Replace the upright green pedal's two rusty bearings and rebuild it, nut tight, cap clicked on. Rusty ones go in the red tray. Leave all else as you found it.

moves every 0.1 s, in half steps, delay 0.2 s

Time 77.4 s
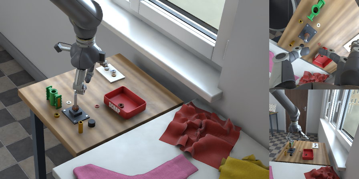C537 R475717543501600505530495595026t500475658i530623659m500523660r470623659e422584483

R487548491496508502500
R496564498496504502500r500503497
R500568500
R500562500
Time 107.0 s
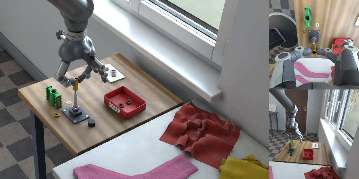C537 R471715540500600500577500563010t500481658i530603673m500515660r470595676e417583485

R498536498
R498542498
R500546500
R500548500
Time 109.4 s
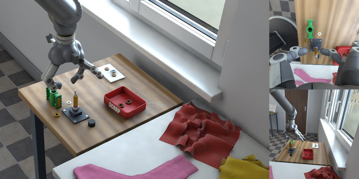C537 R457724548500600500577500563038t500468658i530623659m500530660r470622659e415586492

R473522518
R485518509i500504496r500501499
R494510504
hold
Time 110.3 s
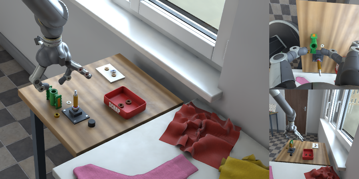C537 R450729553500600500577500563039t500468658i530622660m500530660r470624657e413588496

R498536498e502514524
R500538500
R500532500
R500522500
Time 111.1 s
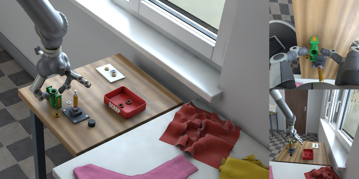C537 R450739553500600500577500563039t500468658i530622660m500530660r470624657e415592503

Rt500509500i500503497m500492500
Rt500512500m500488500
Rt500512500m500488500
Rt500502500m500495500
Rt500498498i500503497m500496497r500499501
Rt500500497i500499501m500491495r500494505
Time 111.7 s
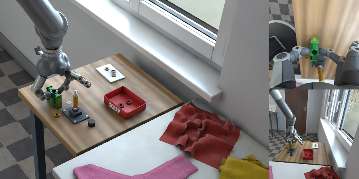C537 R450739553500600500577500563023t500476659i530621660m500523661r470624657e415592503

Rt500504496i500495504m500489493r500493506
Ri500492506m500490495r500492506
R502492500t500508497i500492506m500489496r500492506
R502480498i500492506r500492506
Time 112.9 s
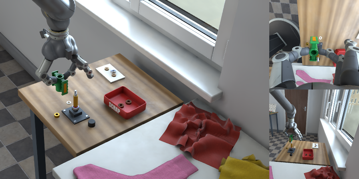C537 R458715547500600501577499563023t500474657i530604673m500520660r470600674e412582485

R540450473i500498501r500497501
R538478477i500499500
R529508484
R517534489i500499500
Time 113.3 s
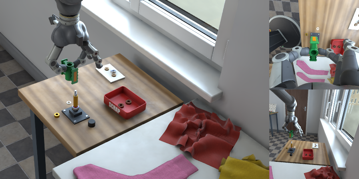C537 R467701542500600501577500564023t500474657i530601674m500520660r470595676e412580478

R506540494i500497501
R502528498
R500514500i500496501
hold
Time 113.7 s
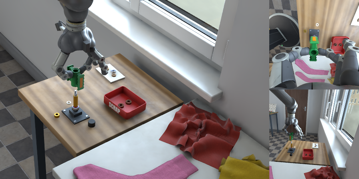C537 R471708540500600500577500563023t500474657i530598675m500520660r470594676e415581482

hold
hold
R500508500
R502516502
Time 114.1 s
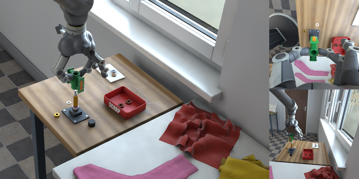C537 R470709540500600500577500563023t500474657i530595676m500520660r470594676e415582482

R502520502
R500520500
R498526498
R498532498
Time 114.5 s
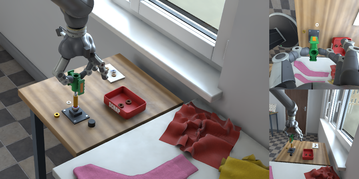C537 R471712540500600500577500563023t500474657i530595676m500520660r470594676e416583485

R500540500
R500548500
R500554500
R498554500
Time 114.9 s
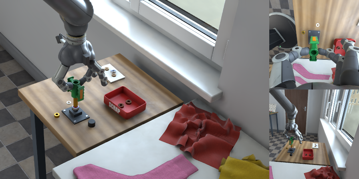C537 R470721540500600500577500563023t500474657i530595676m500520660r470594676e419586489

R498540498
R500524498
R500510500
hold
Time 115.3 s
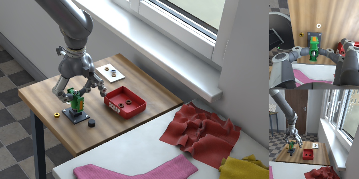C537 R470731540500600500577500563023t500474657i530595676m500520660r470594676e422589494

R500500500
hold
Rt500505498m500491496
R500500500500498500500t500502500m500497499
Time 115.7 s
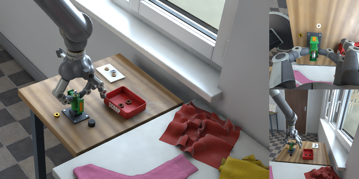C537 R470732540500600500577500563022t500475657i530595676m500520660r470594676e422589494

Rt500499500m500501500
Rt500498500m500502500
R500498500t500497500m500503500
R500486500
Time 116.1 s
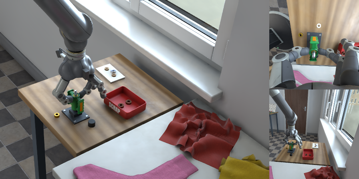C537 R470732540500600500577500564026t500473658i530595676m500522660r470594676e422589494

R500470500500502500500t500498500i500502499m500502500r500502499
R500452500
R502442502500498500500t500501500i500510495m500501500r500510495
R507450515498484500500t500501500i500518490m500501500r500516491
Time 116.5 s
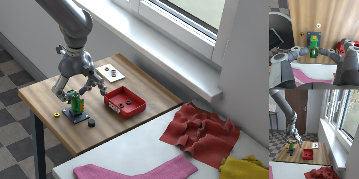C537 R470725540500600500577500563030t500471658i530596675m500524660r470595676e420586491

R515466533498468500500i500518490r500517490
R527488560496446502500i500514491r500516490
R536504579494426502500i500512491r500512492
R539516587496412502500i500509493r500510492
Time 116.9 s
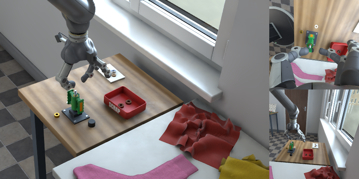C537 R474717547500600499559501581030t500472657i530615665m500525660r470613666e421587491

R539520585496406502500i500507494r500507494
R540522581496404502500
R536526581496402504500
R534528579496402504500
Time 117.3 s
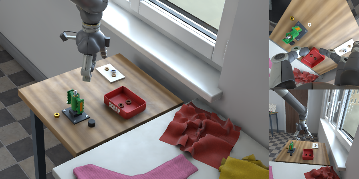C537 R482721566501600495493505600030t500472657i530624658m500525660r470623658e432599503

R536528575496404506500
R536528575496406506500
R534532577498410506500
R532532573498418506500
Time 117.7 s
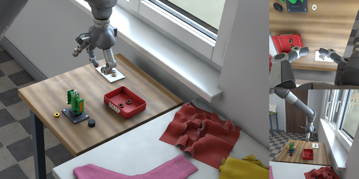C537 R490728583501600490427507568030t500472657i530624657m500525660r470624657e443615513

R531530567498426506500
R529528562498434506500
R526526554498448504500
R521524546498460504500
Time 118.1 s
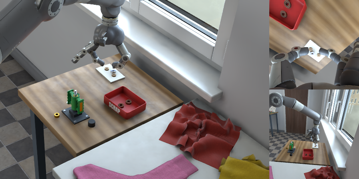C537 R497734598501599488401503517030t500472657i530624657m500525660r470624657e449638523

R513518533500472502500
R509514519500482500500
R505506508
hold
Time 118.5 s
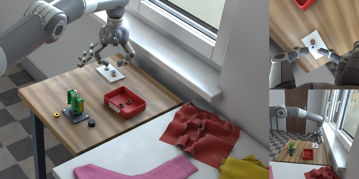C537 R500739605502599487400501494030t500472657i530624657m500525660r470624657e449656529

hold
hold
hold
R500510498504500504500t500503501m500498500
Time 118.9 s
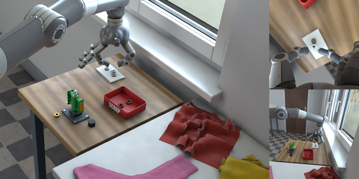C537 R500739605502599487400501493030t500472657i530624657m500525660r470624657e449658530

R500520498505500508500t500502500i500499501m500496499r500499501
R502524496t500502500i500501500m500498500r500501500
R500524498502500502500t500502499i500499501m500496498r500499501
R500514498t500501500i500501500m500501500r500500499
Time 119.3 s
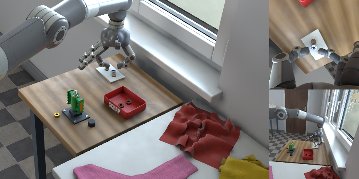C537 R500743605499599489400498493026t500474658i530624657m500523660r470624657e451658529

Rm500501500
Rr500504496
Rr500503497
Rt500504500m500496500r500505496
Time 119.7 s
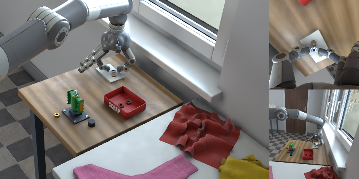C537 R500745604498599490400498493025t500474658i530624658m500523660r470620661e451658528

Rt500505500
Rt500505500m500495500
Rt500504500m500495500
Rt500503500m500496500
Rt500503500m500495500
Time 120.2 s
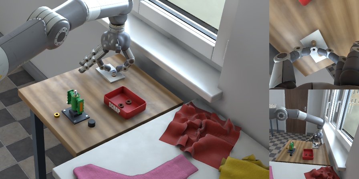C537 R500745604498599490400498493017t500479658i530624658m500519660r470623659e451658528

Rt500500499i500501499m500499499
Rt500501498i500499501m500496498r500499501
Rt500503497i500494505m500493496r500495505
Ri500491507r500491507
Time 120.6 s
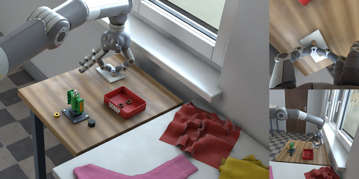C537 R500744604498599490400498493014t500479659i530623658m500517660r470623659e451658528

R498498500t500505497i500491507m500492496r500491507
R496486496500506500500i500492506r500492506
R495474488500512498500i500492505r500492505
R490470473500524496500i500492505r500492505
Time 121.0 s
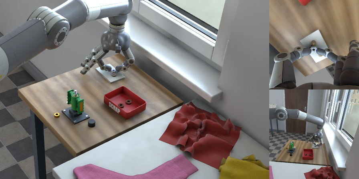C537 R500744604498599490400498493014t500479658i530615665m500517660r470614666e451656528

R481474462498536494500i500492505r500492505
R479476456498542494500i500492505r500492505
R476474450500550494500e480410472
R471470438501566492500e456402478
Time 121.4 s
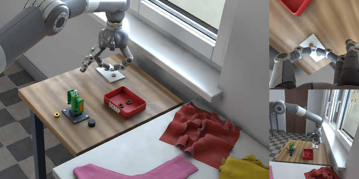C537 R497739598500599490401501515014t500479658i530605671m500517660r470605672e450638523

R467466431499578490500e443406480
R467468429499584488500e446414474
R468470427501588488500e448422470
R466470425501592488500
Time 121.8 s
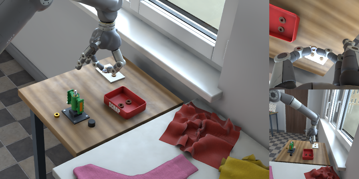C537 R491732585502600490422508563014t500479658i530600674m500517660r470600675e440616517

R464470425501596488500
R464472425503598486500
R462470421503600486500
R461468415503600486500
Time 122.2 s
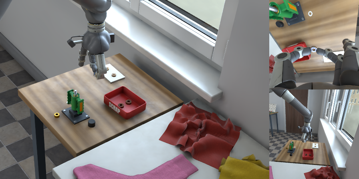C537 R484726568505599490484510598014t500479658i530600674m500517660r470600675e427601509

R459470413505598486500
R462476419505582490500
R467480431503564492500
R478490452500542494500
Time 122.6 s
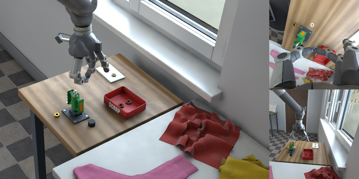C537 R475719549508599491556503583014t500479658i530600674m500517660r470600675e414589498

R486498473500524498500
R493502485498512500500
hold
hold
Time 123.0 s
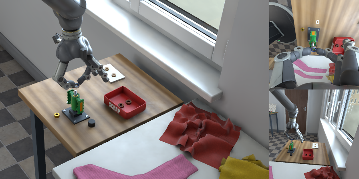C537 R470717540509599490577500564014t500479658i530600674m500517660r470600675e410586493

hold
R500508500
R500516500
R500518500
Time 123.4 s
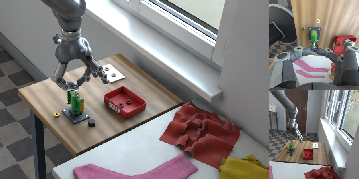C537 R470718540509599489578500563014t500479658i530600674m500517660r470600675e410586494

R500520500
R500524500
R502526500502500500500
R502518498510500505500
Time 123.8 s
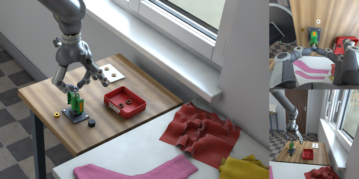C537 R470722540509599489577500563014t500479658i530600674m500517660r470600675e411588497

R500510498515500511500
R502504498515500513500
R502506498511494511500
R500504498506472504500
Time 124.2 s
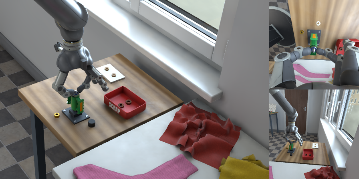C537 R470725540503600496577500563014t500479658i530600674m500516660r470600675e416588495

R500504500502450502500
R500504500500442500500
R500502500500452500500
R500502500500496500500
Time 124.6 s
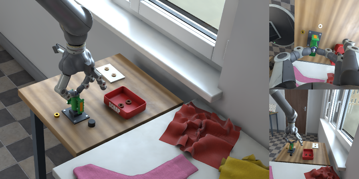C537 R471726540500600500559500581014t500479658i530600674m500516659r470600675e419587492

R500504500500540500500
R500502500500556500500
R500502500500554500500e485504517
R500502500500534500500
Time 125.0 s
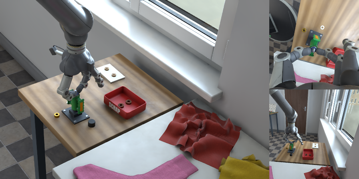C537 R471726540500600500563500578014t500479658i530600674m500516659r470600675e418587493

hold
hold
Rt500504499m500494498
R500502500500498500500t500501499m500498499
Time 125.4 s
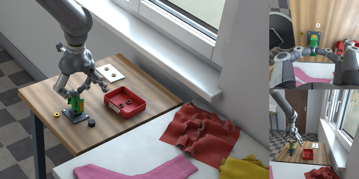C537 R471726540500600500577500564014t500479658i530600674m500516659r470600675e417587494

Rt500499500m500501500
R500500500t500498500m500502500
R500486500
R498470502500502500500i500502499m500502500r500502499
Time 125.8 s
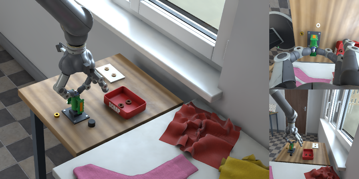C537 R471726540500600501577500564014t500479657i530600674m500516659r470600675e417587494

R493462513t500501500i500513492m500502500r500513492
R488468529498502500500t500501500i500514491r500518488
R482494547498502500500i500513491r500517488
R477528560500502500500i500511491r500511492
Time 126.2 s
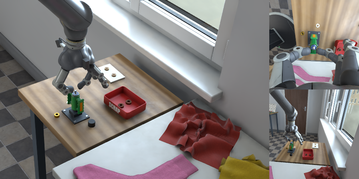C537 R470720542500600501577500564018t500478658i530607671m500519659r470607671e414586492

R478564556500502500500i500511491r500508493
R483586543500502500500r500505495
R490588525r500504496
R495576512502502500500i500502498r500503497
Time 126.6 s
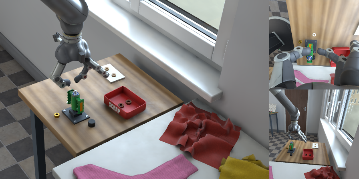C537 R465728553500600499578500562018t500478658i530621660m500519659r470621661e415593504

R500550502r500503497
R500528500
R500512500r500503497
Rr500507494
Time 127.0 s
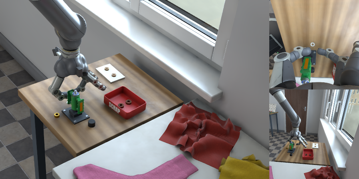C537 R464743556500600499579501561018t500478658i530624657m500519660r470619662e419599510

Rr500507494
hold
hold
R496512498
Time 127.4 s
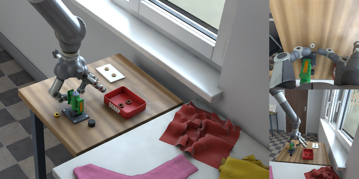C537 R464744556500600500579500561018t500478658i530624657m500519660r470623659e419599510

R490524497
R492528499
R496522500
R500512498
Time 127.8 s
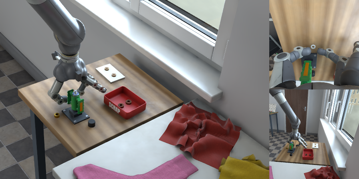C537 R463747555500600500579500561018t500478658i530624657m500519660r470625657e419601512

hold
Rm500500501
Rt500499501
Rt500504501m500497501
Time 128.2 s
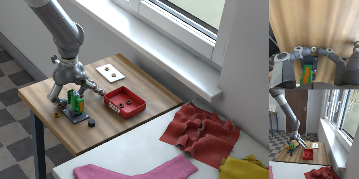C537 R463749555500600500579500561017t500479657i530624657m500519660r470625657e420602513

R500502500m500495500
Rt500505500
Rt500504500m500495500
Rt500503500m500495500
Rt500500499i500499501m500498499
Rt500501498i500495504m500495497r500497503
Rt500502498i500493506r500492507
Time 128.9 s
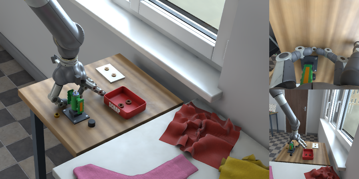C537 R463749555500600500579500561009t500482658i530624657m500515661r470625657e420602513

R500500500t500504498i500492506m500494497r500491507
R498488500i500492506r500491507
R498472498i500492506r500492506
R502448494i500492505r500492506
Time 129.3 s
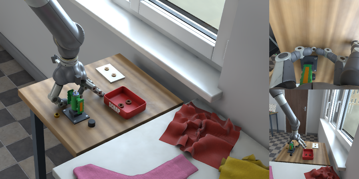C537 R463748555500600500579500561010t500482658i530616663m500515660r470616664e419601512

R509426489500498500500i500492505r500492505
R512414477i500492505r500492505
R517412467500498500500i500492505
R521420458i500492504r500494503
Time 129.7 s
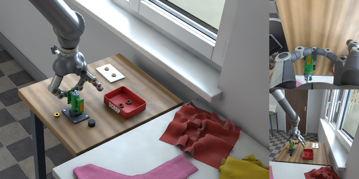C537 R464733552500600501578499562010t500482658i530607669m500515660r470607671e416593503

R524430452498498502500i500492504r500495503
R524450456i500493504r500495502
R519474463i500495503r500496502
R512496477
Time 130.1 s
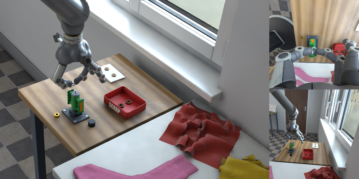C537 R469718543500600501578500563009t500482658i530598674m500515660r470601674e414585491

R507508489r500496502
R502510496
hold
hold
